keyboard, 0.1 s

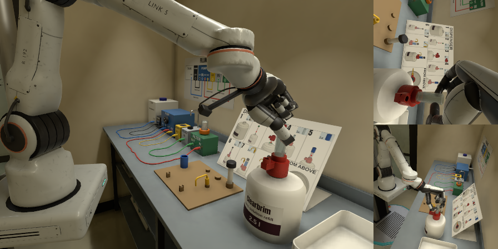R 266 163 503, 67 73 -15, 22 0 98, 8, tips 24 45 153, 25 85 156, 9 64 89, -15 61 79, -31 59 72. Base. Camera 1182, 1 24 97, 100 -2 0

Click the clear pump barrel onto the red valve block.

> f2 x8
